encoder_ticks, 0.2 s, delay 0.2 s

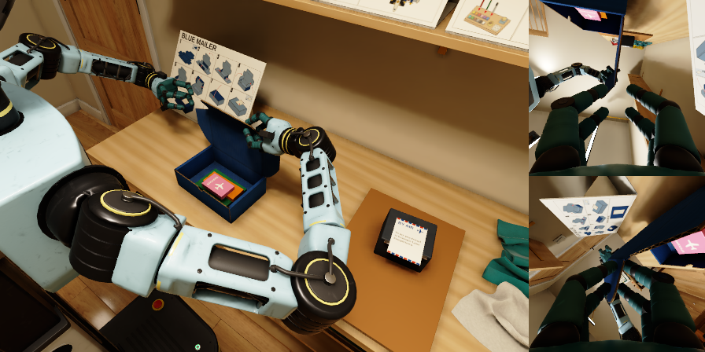R joints 56 61 -61 104 -48 47 -31, 499 -93 243, 16 92 -36, -62 -19 -76, 4, tips 18 -7 131, 19 13 132, -19 6 131, -19 -16 132. L joints 82 55 -116 66 14 80 -24, 517 211 200, 2 -100 -3, 99 2 -12, 24, tips 19 20 131, 19 -20 131, -19 -20 131, -19 20 131. Torso joints 707. Base. Camera 21 -523 743, 54 44 -72, 65 -76 2
2680,2739,1359,3227,1505,2585,1699,4,18,-7,131,19,13,132,-19,6,131,-19,-16,132,2987,2670,727,2795,2209,2963,1770,24,19,20,131,19,-20,131,-19,-20,131,-19,20,131,707,0,0,2048

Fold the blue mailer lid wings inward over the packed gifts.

2415,2760,1512,3313,1552,2403,1161,0,18,3,126,19,-7,123,-19,-7,124,-19,6,123,2962,2615,745,2733,2227,2988,1753,24,19,20,131,19,-20,131,-19,-20,131,-19,20,131,707,0,0,2048
